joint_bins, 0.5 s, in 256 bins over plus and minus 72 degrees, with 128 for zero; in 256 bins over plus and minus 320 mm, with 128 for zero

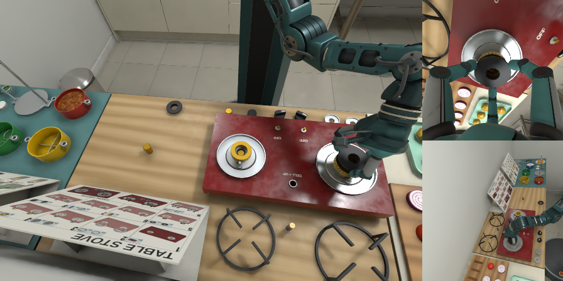R joints -73 45 73 -29 -90 -138, 295 517 126, 0 -1 -100, -91 -40 0, 66, tips 0 -42 152, 36 21 152, -35 20 152. Torso joints 709. Base. Camera 680 435 654, -33 -38 -87, -65 75 -8

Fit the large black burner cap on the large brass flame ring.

128 128 127 128 129 129 88 128 128 128 128 128 128 128 128 128 128 128 128 128
